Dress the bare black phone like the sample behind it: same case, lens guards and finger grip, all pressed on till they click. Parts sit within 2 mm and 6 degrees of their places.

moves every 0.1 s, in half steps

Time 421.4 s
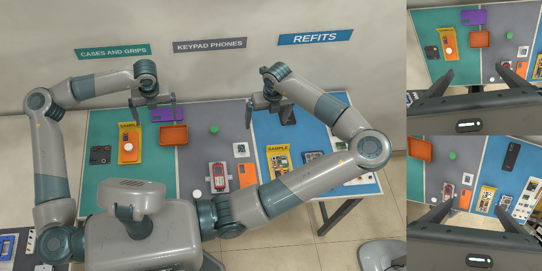C560 R551781427500600500599500516128e604710359 L450784434500600500599500516128e368730412

R498498498 L498498498
R500500496
R504504494500502500500
R514516488500504498500
R524530482500508498500e514526490 L498498496
R532546476498510498500e522538484
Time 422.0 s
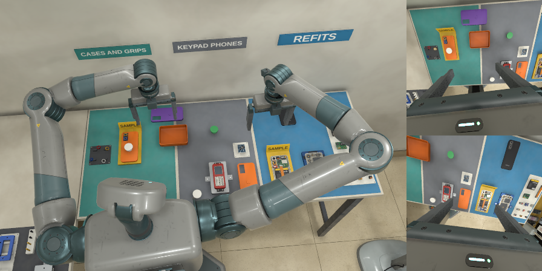C560 R554783426500600500599500514128e605713358 L450784434500600500599500516128e369730412

R536560470498514498500e526550480
R538574464498514496500e530564480
R532586460498514496500e530574480
R524596456496512496500e530586484
R510604456496510498500e526592490
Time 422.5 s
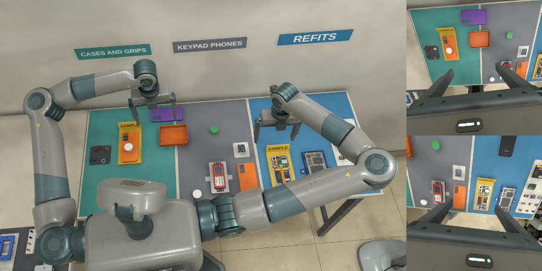C560 R561800419502600498600498504128e612727353 L450784434500600500599500516128e368730412

R496608458496508498500e522602500
R480606462498506500500e518606504
R464602466e514612512
R452596470500498500500e506612522
R442586473502496500500e498610528
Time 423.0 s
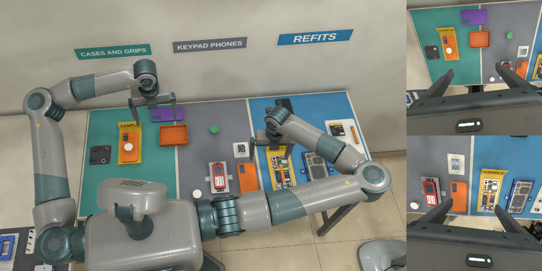C560 R557823411502600496600498500128e616749354 L450784434500600500599500516128e368730412

R438576479502494502500e494600534
R438562483504494502500e490584534
R438550489504492502500e488574536
R444540490504492502500e486560534
R456526494504494502500e488544526
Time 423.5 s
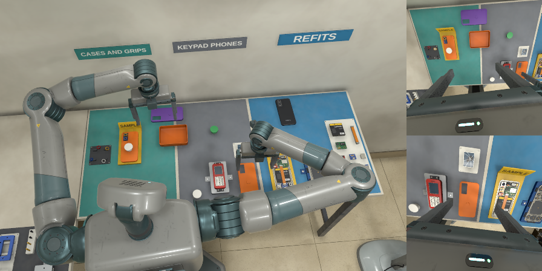C560 R544837408501600498600499505128e614767361 L450784434500600500599500516128e368730412

R468518494504496502500e490530518
Re494516512
R490502496
R496498498500498500500
hold
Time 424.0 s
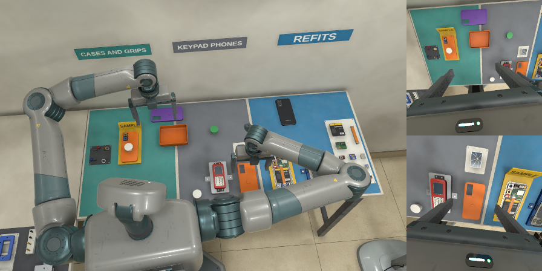C560 R540840408500600500600500507128e613770363 L450784434500600500599500516128e369730412

hold
hold
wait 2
R498496494
hold
hold
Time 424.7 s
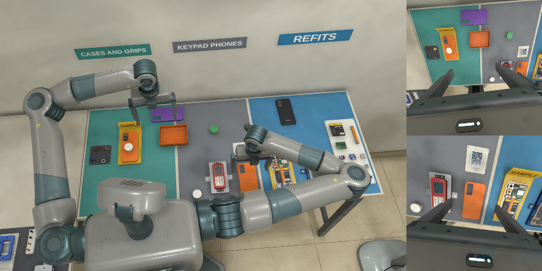C560 R540839407500600500600500508128e613770363 L450784434500600500599500516128e369730412

hold
hold
R498502492500500500466
R496510484
R496528478
R496546478
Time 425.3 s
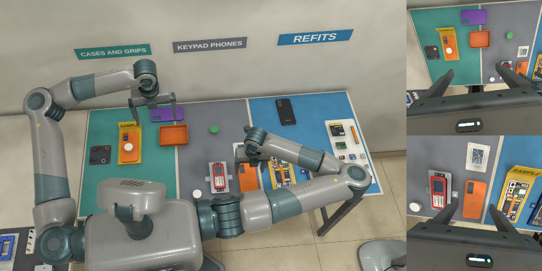C560 R540841406500600500600500508094e613770362 L450784434500600500599500516128e369730412

R498558482
R498560488
R498552496
R498544498
R498530498
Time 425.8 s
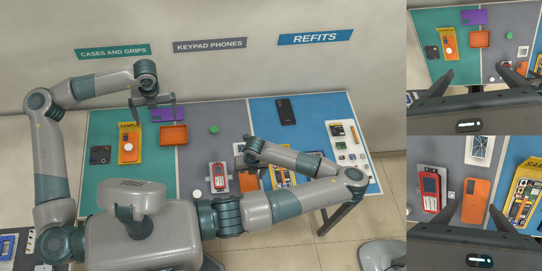C560 R540854404500600500600500508094e612774362 L450784434500600500599500516128e368730412

R498520496
R498510498
hold
hold
hold
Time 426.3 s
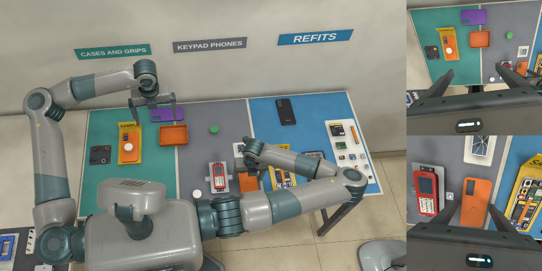C560 R540857404500600500600500508094e612775362 L450784434500600500599500516128e368730412

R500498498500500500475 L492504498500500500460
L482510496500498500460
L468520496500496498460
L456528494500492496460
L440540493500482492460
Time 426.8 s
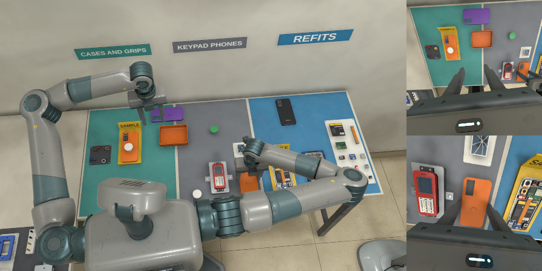C560 R540857404500600500600500508076e612775362 L446787434501600500598499518048e364732412

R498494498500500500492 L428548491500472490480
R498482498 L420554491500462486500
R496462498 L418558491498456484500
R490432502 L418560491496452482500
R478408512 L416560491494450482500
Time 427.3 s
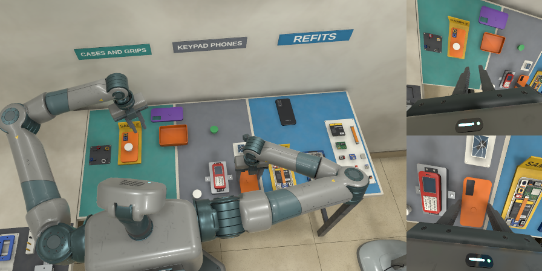C560 R539851404500600500600500508076e613773362 L429799433511599501589490544028e342743405

R450404530 L416560491492450482500
R420414549e435592609 L416560491492450482500e401554435
R391442565500498498500e403618645 L416560491490452482500e407552429
R377468577500496498500e379608657 L416558493490452482500
R369486579e377564655 L416558491488452482500
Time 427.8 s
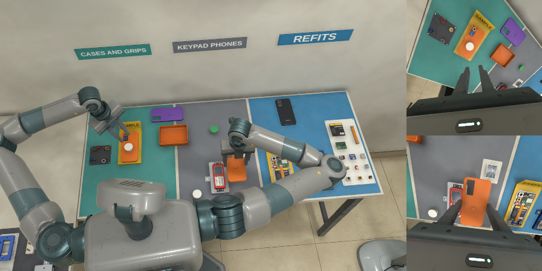C560 R523836414500600499600500509075e599789383 L412812431524597501565483574028e321755390

R367494581502496500500e387512643 L416558491486452480500
R369494579502496500500e397468633 L416558489486452480500
R369496579502496502500e399442623 L416558491484452482500
R371496579502496502500e395434613 L416556491484454482500
R371498581502496502500e387456599 L416556491482454482500
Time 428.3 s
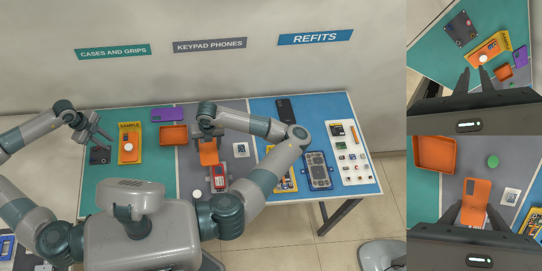C560 R495835432501600499599499512075e575785412 L393825430537593501531486594028e305765372

R371498581502496502500e379472587 L416556491482456482500
R371498579e377472577 L418554491480458482500
R371498579502496502500e375476567 L424550493482464484500
R371498581 L430544493486472488500
R373500579502496502500 L440536493492482494500
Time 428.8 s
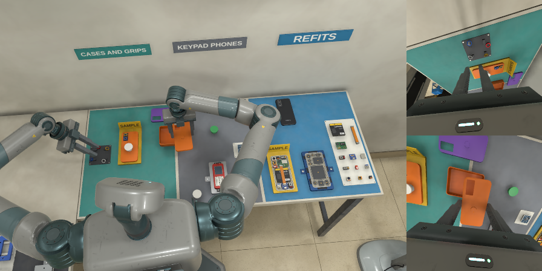C560 R467835450501600499599499514075e548778429 L376837429549587502501497600028e297771356

R377500577 L450530494496490498500
R389500569 L466520496498494498500
R407500557502498502500 L478514498
R432500543 L488506498
R456500530
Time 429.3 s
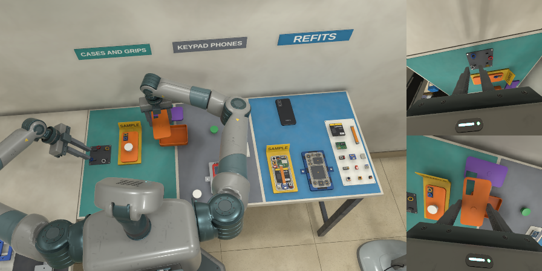C560 R443835464501600499599499516075e523776435 L368842428551586503496499600028e295772351

R478500516
L504496498
hold
hold
hold
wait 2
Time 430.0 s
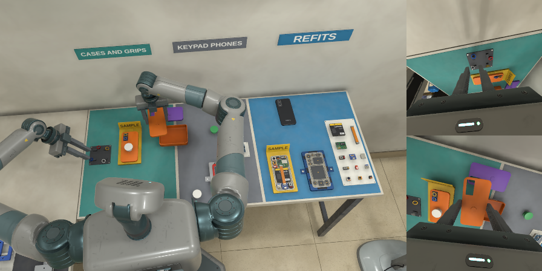C560 R440835466500600500599500516075e520776436 L368842428550586503496499600028e295772351

R504498498 L504496498
hold
hold
R504498498
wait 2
L502504500500506502500
L502512502500514504500
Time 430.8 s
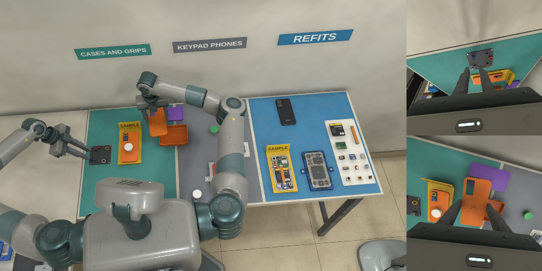C560 R441835466500600500599500516075e520776436 L368842428550586502497499600028e295772351

L502526502500524506500
L502538500498532506500
L500546498498530506500
L500550496500522504500
L500544496500512502500
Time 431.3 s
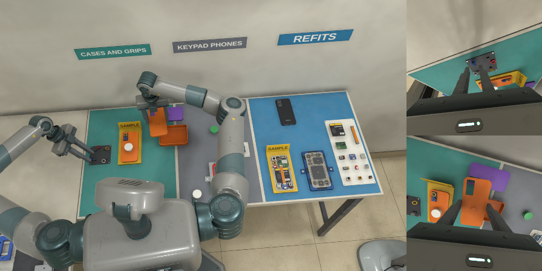C560 R441835466500600500599500516075e520776436 L368850429547588492516500599028e299776358

L502534496
L502518498
hold
hold
hold
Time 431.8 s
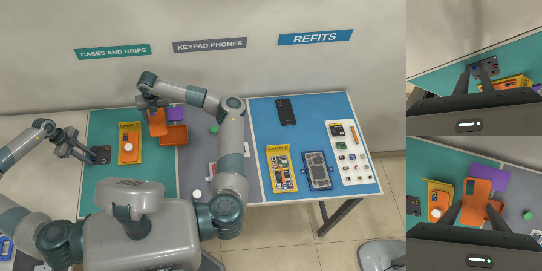C560 R441835466500600500599500516075e520776436 L368855428546588491518500598028e300778359

L502498498500500500472
hold
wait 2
L502496498
L502484498
L502468498502502502500
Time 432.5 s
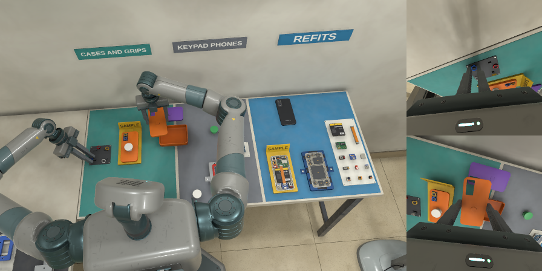C560 R441835466500600500599500516075e520776436 L368854428546588491518501598015e300778359

L504446498506506504500
L504434496510516506500e496466506
L502440496516532510500
L500456496524546516500
L502470496526558520500
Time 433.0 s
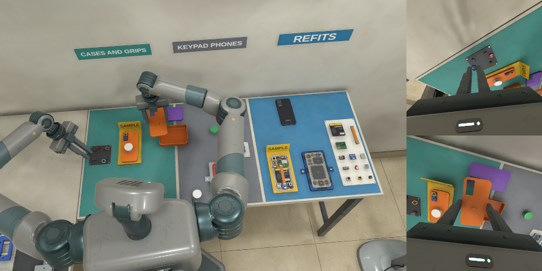C560 R441835466500600500599500516075e520776436 L368843428540591492534493594015e299772360

L502476496528562522500
L502476496524564522500
L504476496522564522500
L506478494520564522500
L508480492518564522500
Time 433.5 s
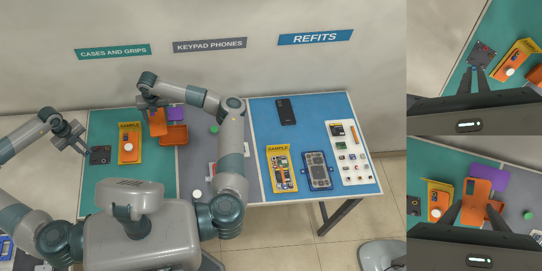C560 R441835466500600500599500516075e520776436 L368838427521598495575487565015e300768364

L508482492516564524500e516480530
L510482490512562524500e520478536
L512486492510556522500
L512490490506546518500
L514492492504534512500
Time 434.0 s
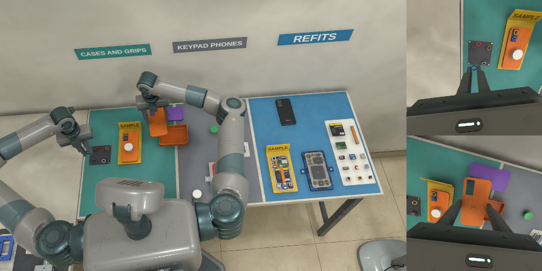C560 R441835466500600500599500516075e520776436 L370836426504600499597497526015e304764370

R502498498 L512494490502520508500
L510496492500510504500
L506498494500504502500
hold
hold
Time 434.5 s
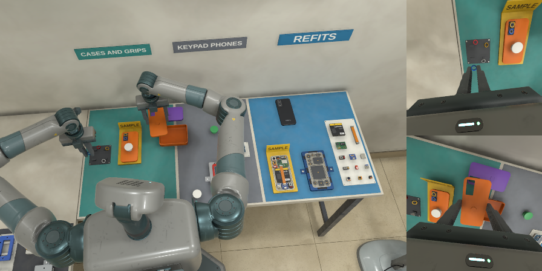C560 R441835466500600500599500516075e520776436 L371835425500600500599500516015e305764372

hold
hold
B500496500
B500490499
B499482499
B499475498
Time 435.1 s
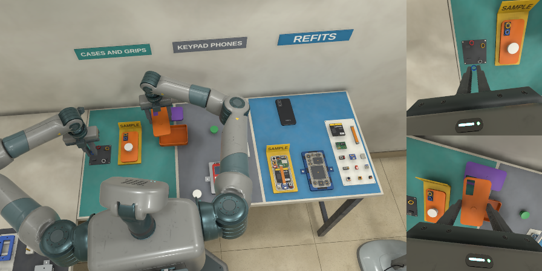C560 R446835467501600500599499516075e524776436 L376835426500600500599500516015e309764373

B499468497
B498462497
B498456497
B498450497
B498445496
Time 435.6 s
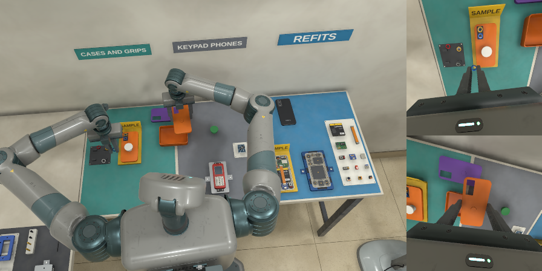C560 R471835470500600500599500515075e547776438 L400835429500600500599500515015e331764377

B497440495
B497436495
L504496498 B497432495
B497430495
B497428494
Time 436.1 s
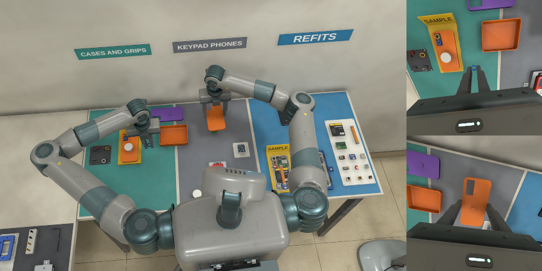C560 R509835474500600500599500513075e584776440 L439835434500600500599500513015e367764383

B497427494
B497426494
B497427494
B497428494
B496429495
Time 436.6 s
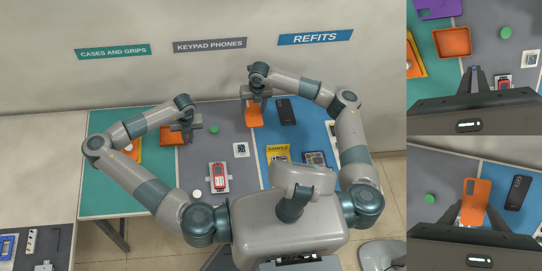C560 R552835477500600500599500511075e625776442 L480835439500600500599500511015e407764390

B496431495
B497435495
B498439495
B498443496
B498448496
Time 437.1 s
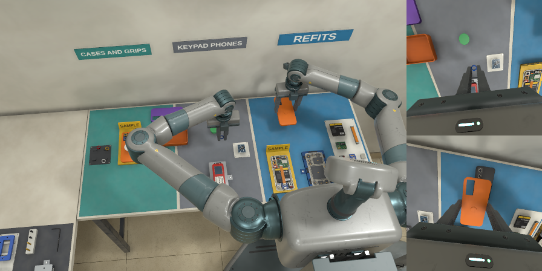C560 R588835479500600500600500509075e662776443 L516835443500600500600500509015e443764394

B498454496
B498460497
B498466498
B499473498
B499480498
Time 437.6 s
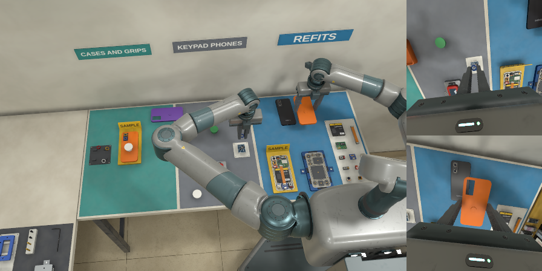C560 R609835480500600500600500508075e683776443 L536835444500600500600500508015e464764397

B500488499
B500495500
hold
hold
hold
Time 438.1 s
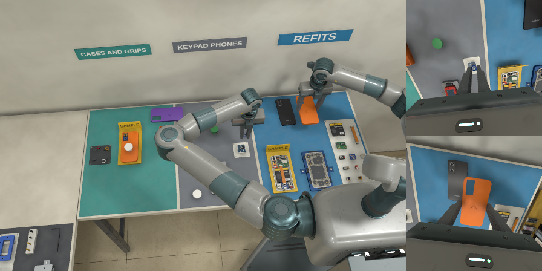C560 R610835480500600500600500508075e687776443 L537835444500600500600500508015e467764397

hold
hold
R494502504
R480506510
R456514524500498500500
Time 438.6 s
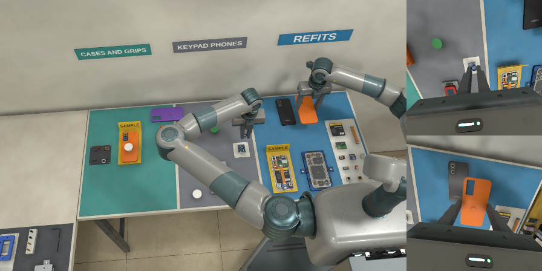C560 R608836481500600500600500508075e685776443 L538835444500600500600500508015e467764397

R438522533
R426534543502496500500
R424548545502496500500
R436556537
R456560526502496500500
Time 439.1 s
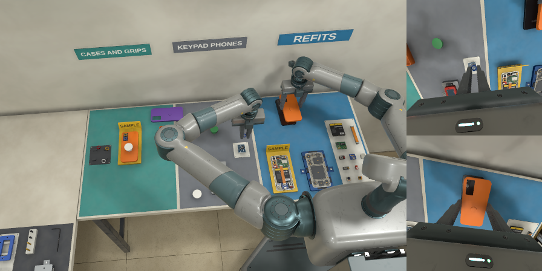C560 R593845490501600499599499510075e666778444 L537835444500600500600500508015e467764397

R478554512
R494544504
R500530500502500502500
R502522498
R502516498
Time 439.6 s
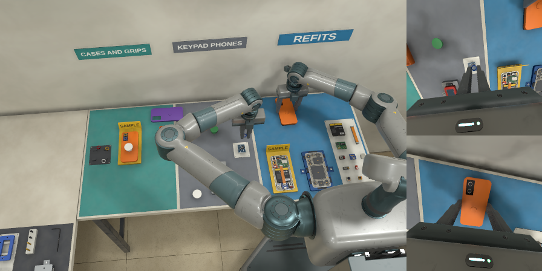C560 R591854491500600500599500511075e662782443 L538835444500600500600500508015e467764397

R502514498
R504516498
R504518498
R504526498
R504534498
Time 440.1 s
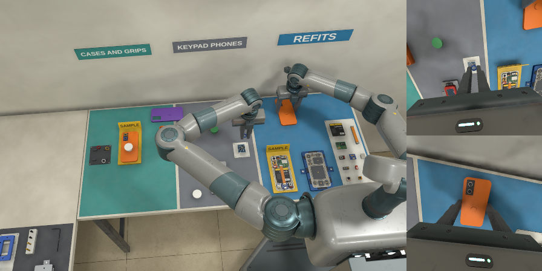C560 R591855491499600500599501511075e661783443 L538835444500600500600500508015e467764397

R504536498
R504532498
R504518498
R504502498
R504498498
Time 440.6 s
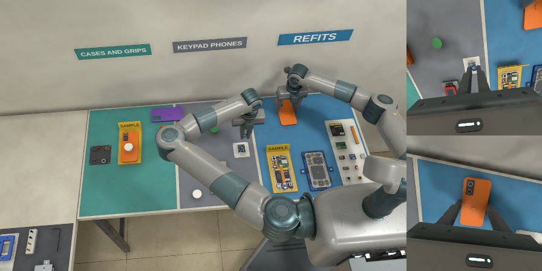C560 R591855491499600500599501511075e661783442 L538835444500600500600500508015e467764397

hold
hold
hold
hold
R504498498500500498512
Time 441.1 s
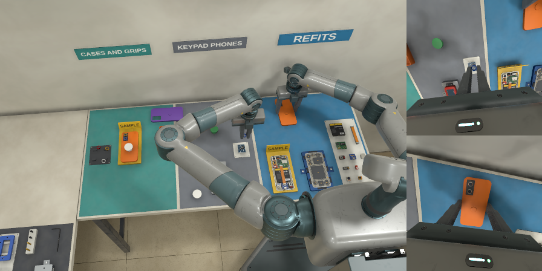C560 R591855491500600500599500512075e662783443 L537835444500600500600500508015e467764397

hold
hold
hold
R500494498
R502482498 L508498504
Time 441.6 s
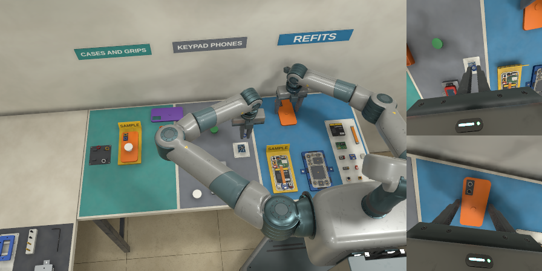C560 R591855491501600500599499512087e661783443 L537835444500600500600500508015e467764397

R502466498 L516498514
R504436498 L530498528
R508410494 L542498542
R524388484e530454510 L557498559
R544380470500502500500 L567498573502498500500
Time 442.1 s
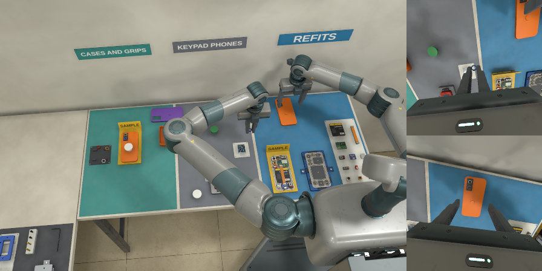C560 R593839490500600501599499511087e664776444 L545835453500600499600500508015e473764404

R574394453 L575498581
R599418439498504500500 L579498585502498500500
R617446429498504500500 L579498585
R623464425e638474481 L579498587502498500500
R625476421498502500500e638476473 L579498587
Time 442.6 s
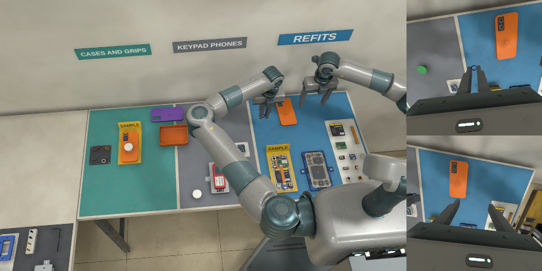C560 R614824477500600501600500509087e689770444 L562835472500600499600500510015e492765419

R621480423498502500500e628482467 L579502587502498500500
R609484429e608496465 L577508585
R591486441496502500500e588498467 L575514583502498500500
R566490457 L569520579
R544494470 L561524571
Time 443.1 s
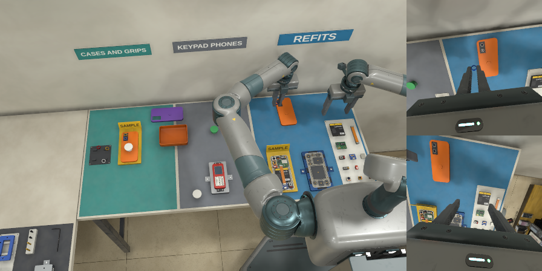C560 R635821465499600500600500508087e713767436 L578838490500600498599500511015e515766430

R524496482 L549526558
L540526544
R500498494500500498500 L528520530
L518514520
L508508510502498500500
